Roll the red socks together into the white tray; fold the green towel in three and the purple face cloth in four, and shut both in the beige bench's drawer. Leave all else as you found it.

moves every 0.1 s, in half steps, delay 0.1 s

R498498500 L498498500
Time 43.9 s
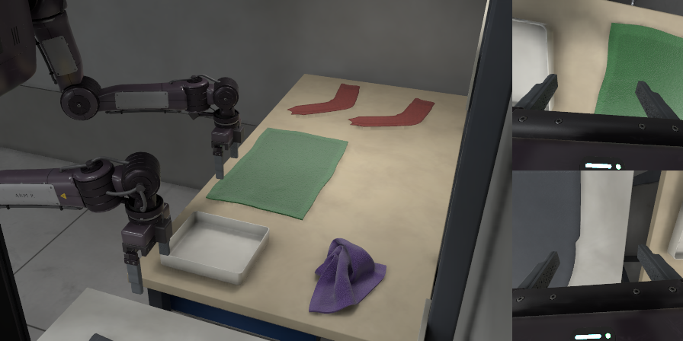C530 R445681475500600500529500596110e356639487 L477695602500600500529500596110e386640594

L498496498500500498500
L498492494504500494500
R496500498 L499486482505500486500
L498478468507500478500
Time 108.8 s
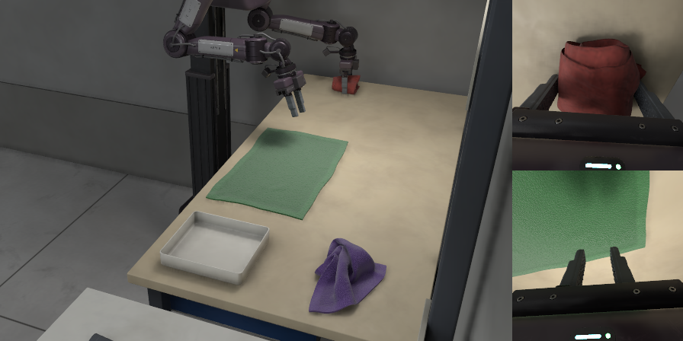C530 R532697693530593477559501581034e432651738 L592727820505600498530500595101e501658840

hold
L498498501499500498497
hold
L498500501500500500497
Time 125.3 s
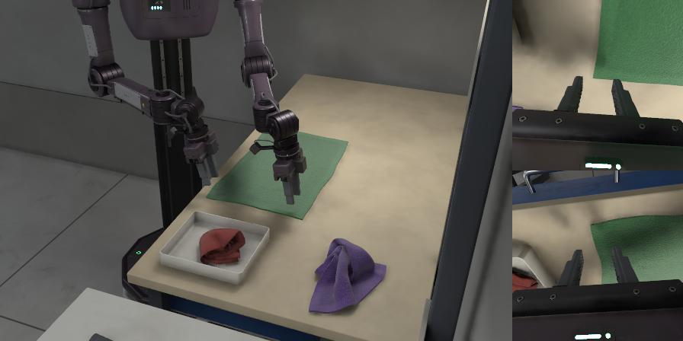C530 R465712613524597490539500592040e383659675 L522713589516599493539500592040e497655681

hold
hold
hold
R504514501 L504514501500500498500
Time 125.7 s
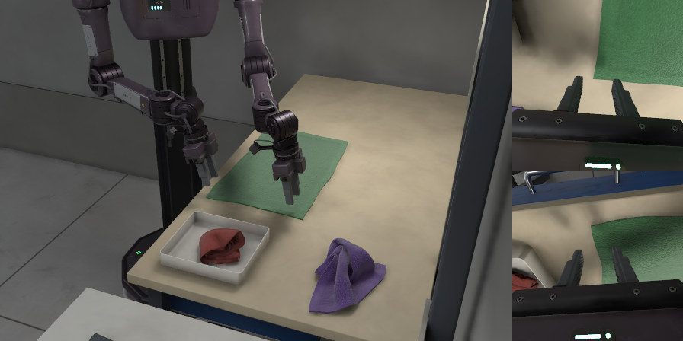C530 R464713613524597490539500592040e382659675 L522713589516599493539500592040e497655681

R508530500 L508528500
R509536498 L508536500499500496500
R507536497500500502500 L506536499
R504536501 L504536501498498498500
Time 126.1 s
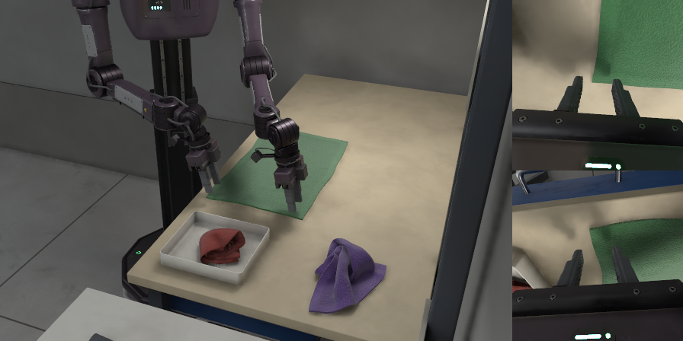C530 R466719613524597490539500592040e382658672 L524719589518598493539500592040e497655680

R502532500 L502530500498498498500
R500524502 L500524502498500498500
R498518502 L498518502
R498510502 L497510504
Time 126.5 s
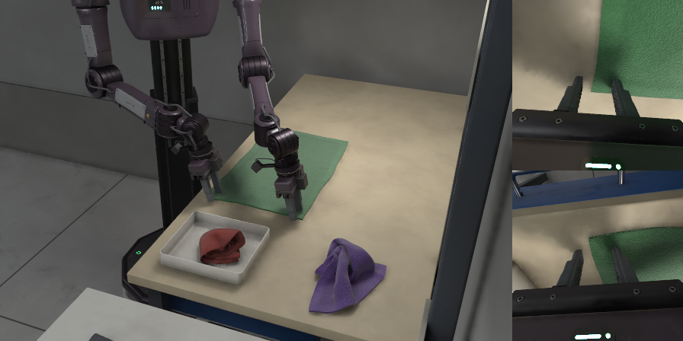C530 R467726613523597490539501592040e382658669 L524726589519598492538500592040e495654679

hold
hold
R498504502502498500460 L497504504500500500460
hold
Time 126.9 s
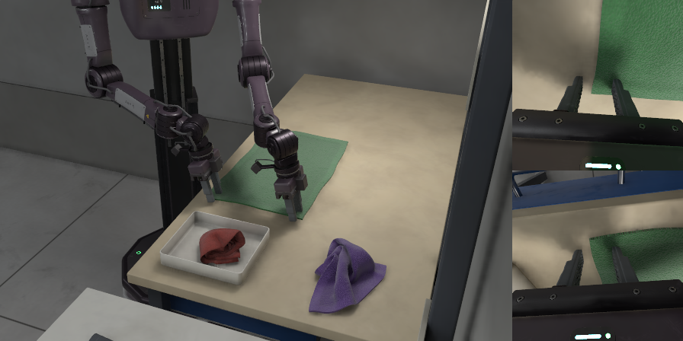C530 R467726612524597490539500592040e382658669 L524726589519598492538500592040e495654679

R498504502500500502500
R496504501
hold
hold
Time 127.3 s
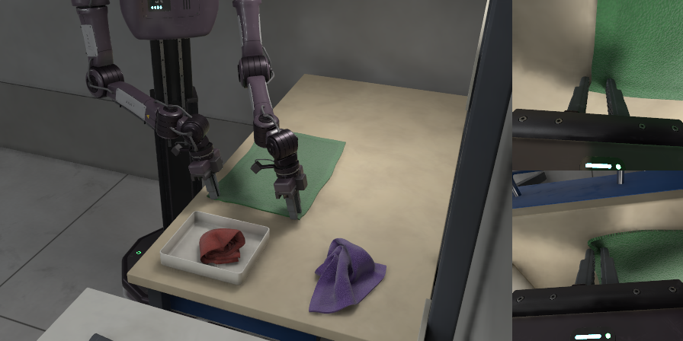C530 R467726613523597490538500592003e383658669 L524726589520598492538500592016e495654679

L500504500
hold
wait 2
R499482508500500498500 L503480507492500500500
R501456515499500494500 L505456515484500499500
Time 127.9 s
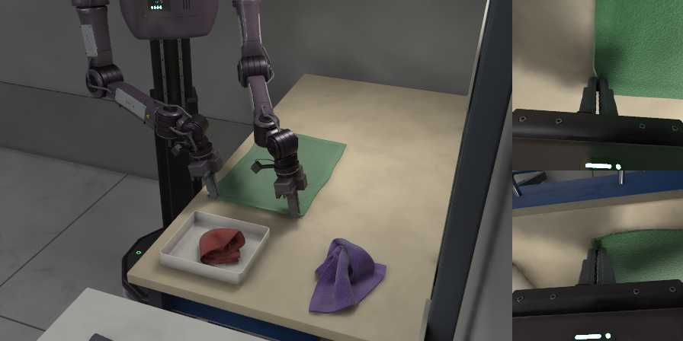C530 R467726612523597490538500592002e383658669 L524726589519598492538500592003e495654679

R509438528493500493500 L511438529480500498500
R512432543489500496500 L515430541480500498500e498514573
R519434559486500497500 L524432557480498496500e495512582
R529440573489500496500 L531438571481498494500e485508589
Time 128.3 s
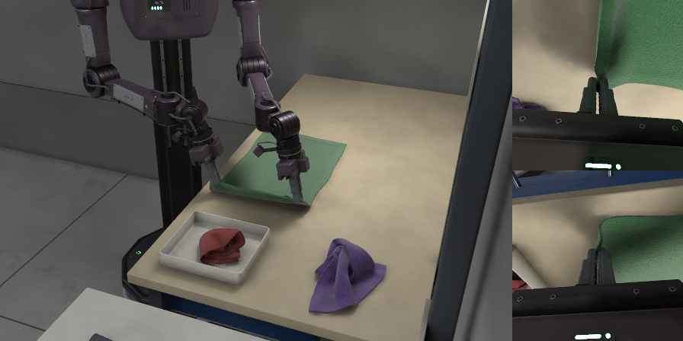C530 R469714618528595486539503592002e379659674 L526715594519596479538512591003e494658693

R535454584495500493500 L535452582487498493500
R538466591502500490500 L538464591495498493500
R539482595508500491500 L541480595501500492500
R540494599509500494500 L542494600506500491500
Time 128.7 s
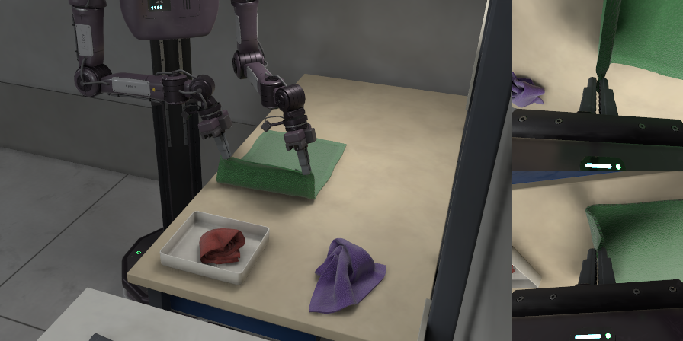C530 R477704636532593481539505592002e373659674 L534704612524593471538519591003e490659712

R540510599507500497500 L540510599510498490500
R537524595504500499500 L539526593516500493500
R533540586 L537542584519500495500
R529554573500498498500 L531554575520500500500
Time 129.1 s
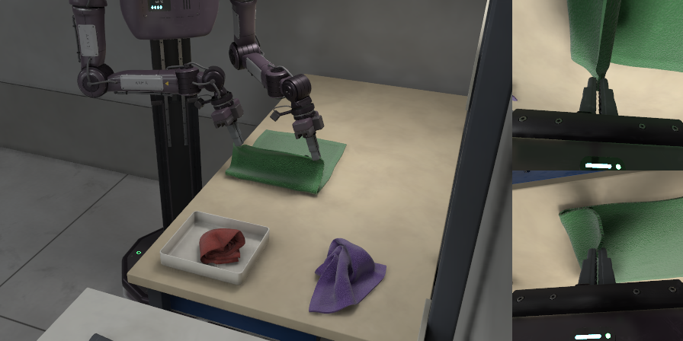C530 R486706657535593486539499592002e376658672 L543706633529593478539510592003e487656726

R520562555501498494500 L522560557520500504500
R511562537504500491500 L513560537515498505500
R506552523504500491500 L508550522511498504500
R503540515503498493530 L503538515509500504528
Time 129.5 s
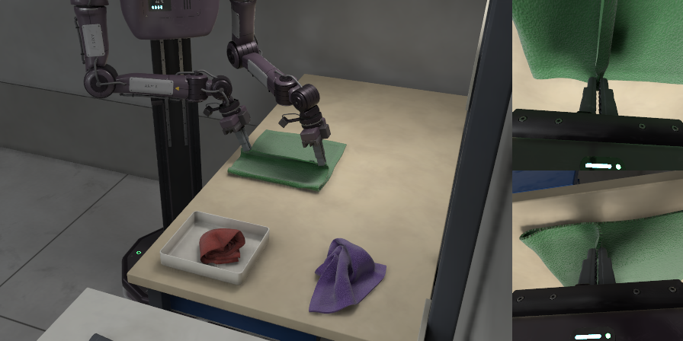C530 R491718669538591487539497592002e380658670 L548719646527596491538498592003e486656727

R500522508 L501520506506500503500
R498506502500500498500
R498502502 L498500502
hold
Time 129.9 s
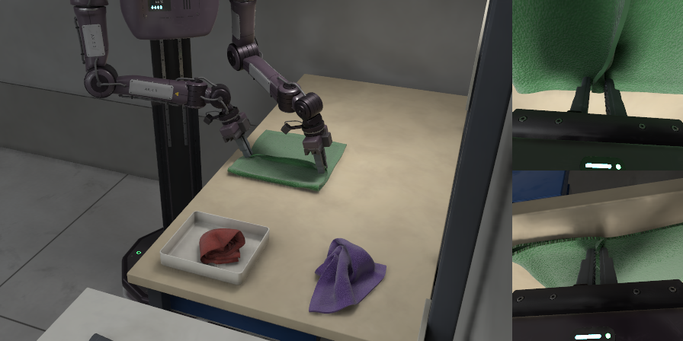C530 R491724671541590488538494592013e380658671 L549724647525597495538495592026e486656725

hold
R498494500500500500505 L498494502500502500505
R498476502502504500500 L494470497495506495500
R494456501504510503503 L486448489489508492503
